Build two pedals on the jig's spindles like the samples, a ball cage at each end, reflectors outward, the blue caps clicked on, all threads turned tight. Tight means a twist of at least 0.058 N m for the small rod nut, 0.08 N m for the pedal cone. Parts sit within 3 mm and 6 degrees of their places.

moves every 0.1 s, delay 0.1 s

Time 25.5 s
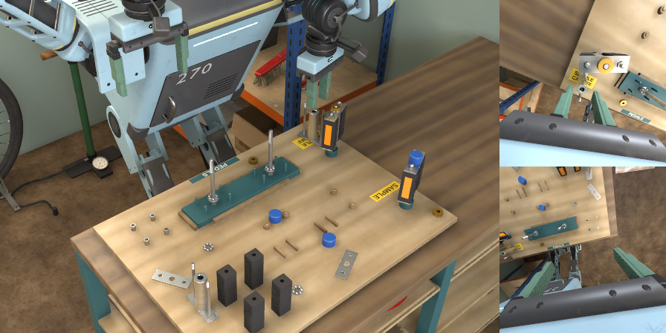C539 R458646490500600500421500438110e382600503 L537698550500600500437500422035e595629599

hold
hold
L500510500
L500521500
L500530500e502514491
L500534500e502513491
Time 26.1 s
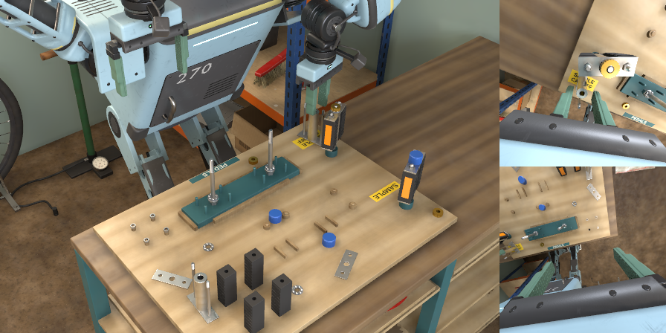C539 R458646490500600500421500438110e382600503 L537704550500600500437500422035e596632598

L500532500
L500526500
L500517500
L500510500
hold
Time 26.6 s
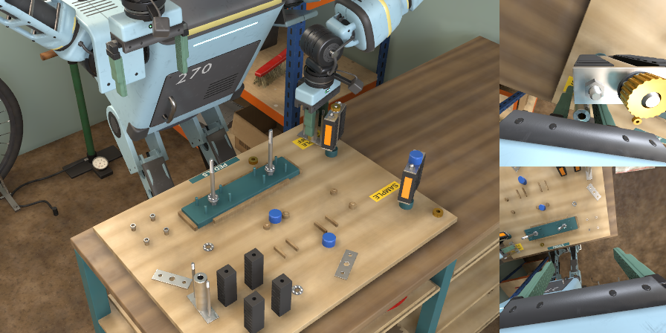C539 R458646490500600500421500438110e382600503 L537717550500600500437500422035e597639593

hold
L500500500500500500465
hold
hold
hold
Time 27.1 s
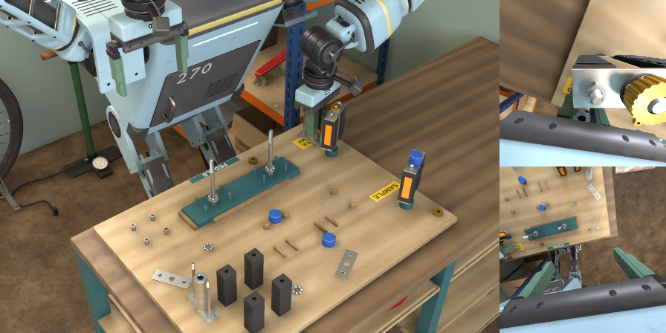C539 R458646490500600500421500438110e382600503 L537718550500600500437500422023e597640593

hold
hold
L500490500
L500478500
L500459499e498478512
L499445498500497500500e494469514
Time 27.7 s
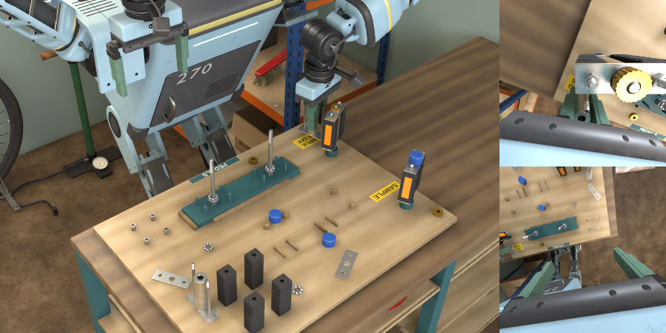C539 R458646490500600500421500438110e382600503 L537712550500600500437500422023e597637594

L492439490500488500500e487464504
L484442480500476500500e480464491
L475456467500462500500e470465474
L468470457500451500500e462467463
L464482453500447500500e457472459
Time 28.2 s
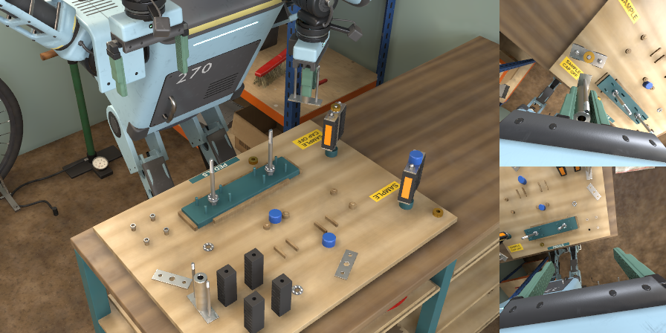C539 R458646490500600500421500438110e382600503 L529684540500600499476499403023e588619593

L464488454500447500500e456479461
L469493459499452500500e466495464
L475497466499460500500e478509467
L484504478499474501500e489512477
L493508489499486500500
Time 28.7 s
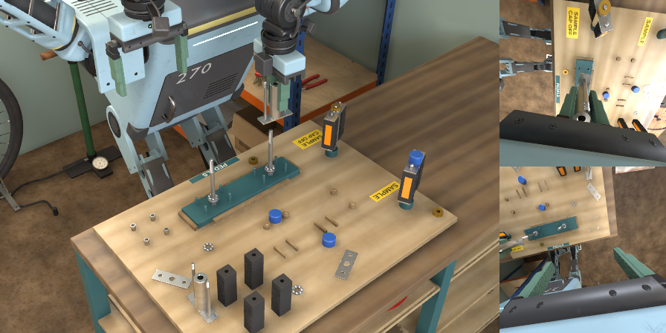C539 R458646490500600500421500438110e382600503 L513679518500600500556500417023e569613572

L497506496
hold
L500500500500500500500
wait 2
L500505501
L500510501
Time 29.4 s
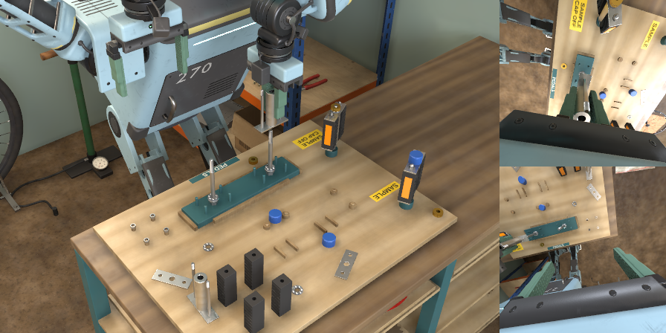C539 R458646490500600500421500438110e382600503 L512681517500600499563499422023e567614569

L500512500500500501500
L500510500
L500506500
hold
hold
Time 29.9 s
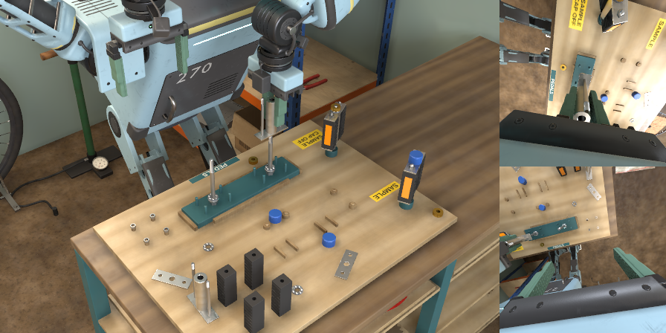C539 R458646490500600500421500438110e382600503 L512686517499600499563500422023e568617568

hold
L500506500
L500514500
L500525500e499508494
L500532500e499511492
L500536500e500515490
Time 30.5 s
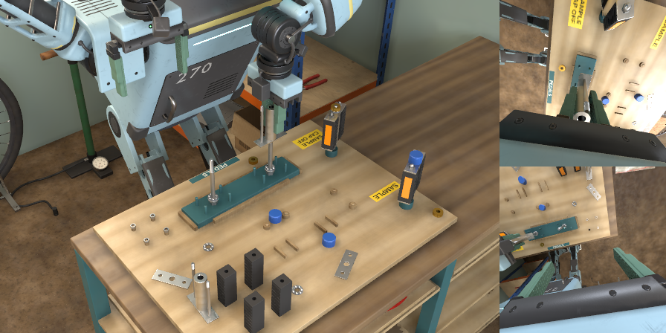C539 R458646490500600500421500438110e382600503 L512692517500600499563500422023e568619566

L500534500e500515490
L500527501e499512492
L500518501e499508495
L500509500
L500505500
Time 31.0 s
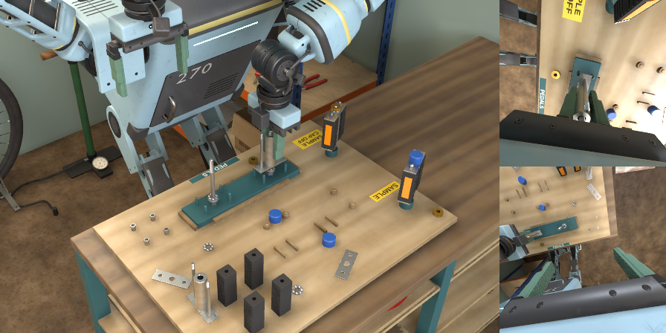C539 R458646490500600500421500438110e382600503 L512708517500600499563500422023e568626562

hold
hold
hold
L500502500500500500510
L500502500500500500509
hold
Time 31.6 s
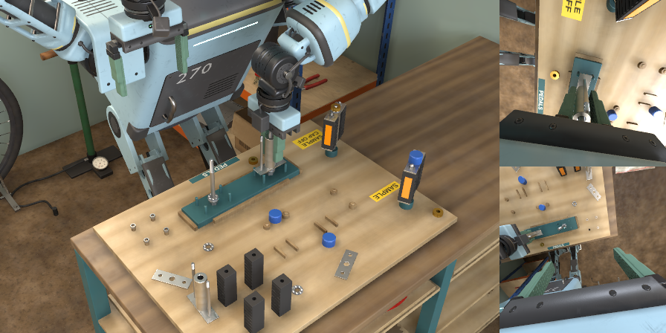C539 R458646490500600500421500438110e382600503 L512709517500600499563499422032e568626562

hold
L501496500
L501488500
L500475500
L500461500e500482511
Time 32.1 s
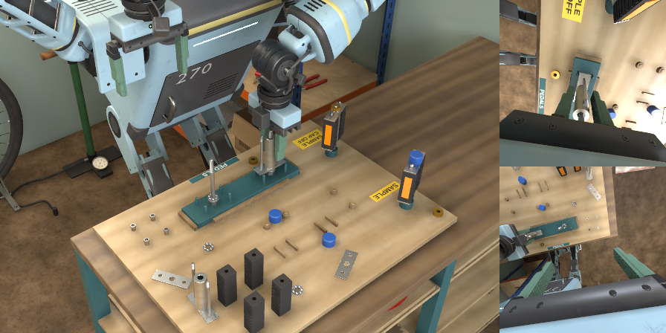C539 R458646490500600500421500438110e382600503 L512706517500600499563500422032e568625562

L509456505e505479518
L524462513e517483528
L539473521e528490537
L549483526501500500500e534497543
L554488528e535502547
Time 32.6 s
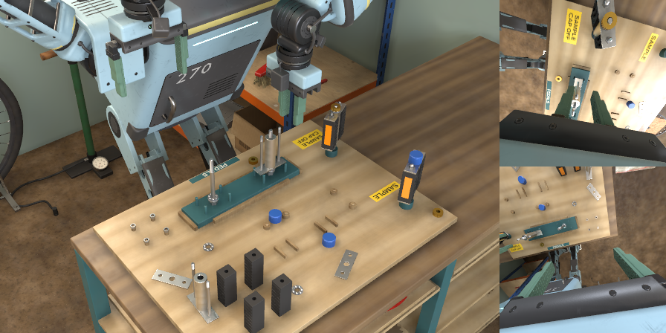C539 R458646490500600500421500438110e382600503 L524687523499600499563499422032e575617575

L555490529e536512548
L555490529e535520548
L556491529e529519550
L555491529e522514552
L555490529e517513552
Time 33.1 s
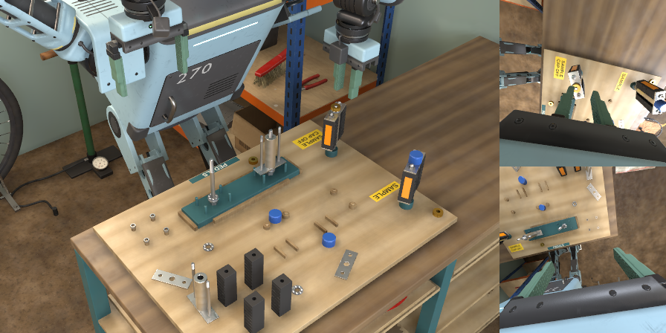C539 R458646490500600500421500438110e382600503 L553682539499600499563500422032e593623601

L553490528e512514547
L552491527e508513543
L547492525
L539493520
L529495515
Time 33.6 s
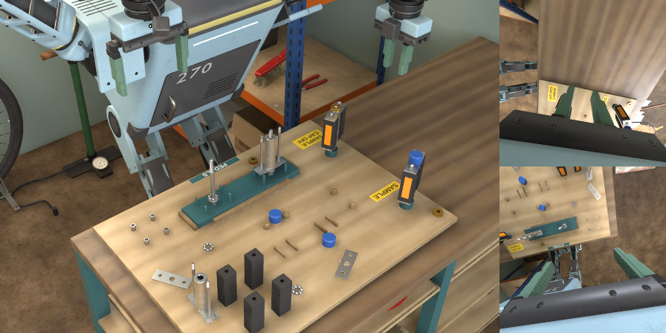C539 R458646490500600500421500438110e382600503 L580677553499600499563500422032e599631626

L519497509
L510499505
hold
hold
hold
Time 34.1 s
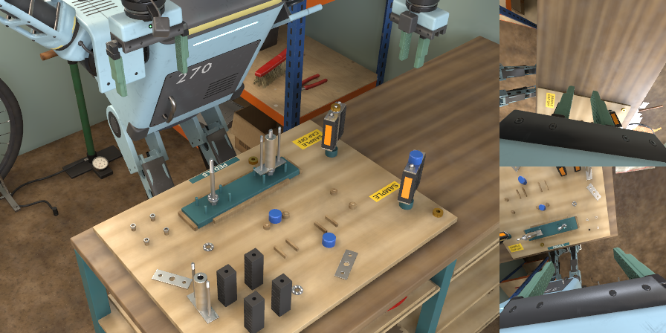C539 R458646490500600500421500438110e382600503 L587676557499600499563500422032e600634632

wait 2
R500500499
R498499498500501499500
R496498495500502498500
R494497492500502497500e492504503
R492497490500503497500e490505504
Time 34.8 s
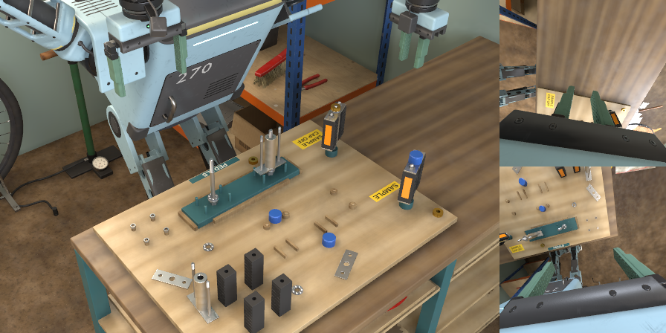C539 R457645489502600500420501440110e381601502 L587676557500600499563500422032e600634632

R489496488500504496500e487507504
R487495486500504495500e484510503
R485496484500505494500e482512503
R483497482501505493500e481515503 L500500500
R481497481501505493500e480517503
